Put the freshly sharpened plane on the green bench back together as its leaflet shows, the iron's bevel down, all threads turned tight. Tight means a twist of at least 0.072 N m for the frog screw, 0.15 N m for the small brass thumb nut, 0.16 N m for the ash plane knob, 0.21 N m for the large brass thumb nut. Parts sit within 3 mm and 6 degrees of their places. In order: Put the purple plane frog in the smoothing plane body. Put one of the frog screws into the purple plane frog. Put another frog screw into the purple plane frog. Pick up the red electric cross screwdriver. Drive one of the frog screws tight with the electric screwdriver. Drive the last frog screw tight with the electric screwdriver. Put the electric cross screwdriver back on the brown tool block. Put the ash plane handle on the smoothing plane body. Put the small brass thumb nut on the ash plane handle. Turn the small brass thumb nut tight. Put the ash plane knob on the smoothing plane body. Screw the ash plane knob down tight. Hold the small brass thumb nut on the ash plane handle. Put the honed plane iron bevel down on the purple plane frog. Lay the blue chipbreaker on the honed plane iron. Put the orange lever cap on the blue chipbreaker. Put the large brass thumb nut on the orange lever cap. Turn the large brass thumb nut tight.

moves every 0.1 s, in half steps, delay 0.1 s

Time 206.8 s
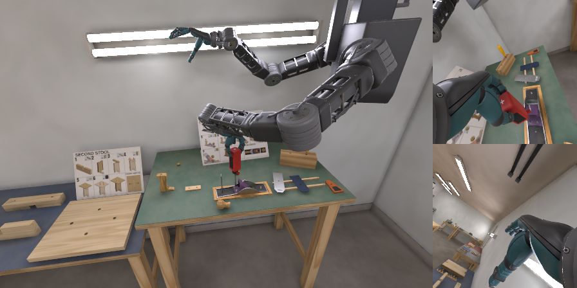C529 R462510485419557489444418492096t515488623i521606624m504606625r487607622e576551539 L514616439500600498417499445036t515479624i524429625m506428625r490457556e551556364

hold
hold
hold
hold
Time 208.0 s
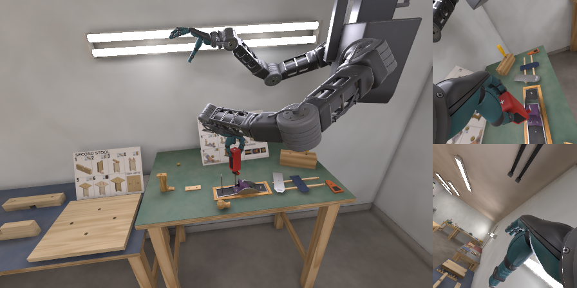C529 R462510485419557489444418492096t515488623i521606624m504606625r487607622e576551539 L514617439500600498417499445036t515479624i524429625m506428625r490457556e552556364

hold
hold
hold
hold
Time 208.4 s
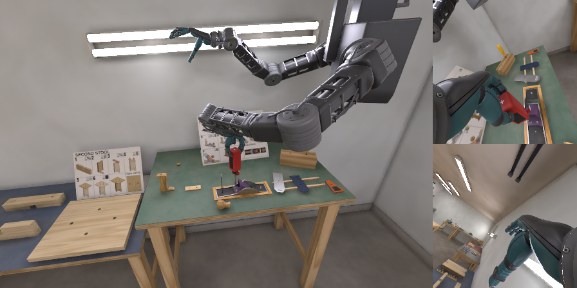C529 R462510485419557489444418492096t515488623i521606624m504606625r487607622e576551539 L514617439500600498417499445036t515479624i524429625m506428625r490457556e552556364

hold
hold
hold
hold
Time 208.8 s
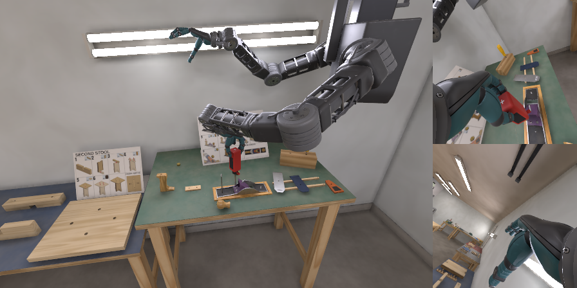C529 R462510485419557489444418492096t515488623i521606624m504606625r487607622e576551539 L514617439500600498417499445036t515479624i524429625m506428625r490457556e552556364

hold
hold
hold
hold
